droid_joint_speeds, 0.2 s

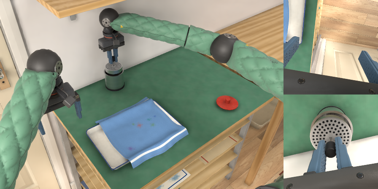R joints 89 10 -78 52 -98 98 -138, 1013 12 150, -1 0 -100, 0 100 0, 17. L joints 73 63 -50 115 93 -115 50, 669 394 242, 0 0 -100, 0 100 0, 110. Torso joints 530. Base. Camera 40 523 838, 63 -44 -64, -58 -82 -1

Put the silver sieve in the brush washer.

[-0.08, 0.00, -0.04, 0.01, -0.03, -0.09, 0.00, 1.00, 0.00, 0.00, 0.00, 0.00, 0.00, 0.00, 0.00, 0.00, 0.000, 0.000, 0.000, 0.00]
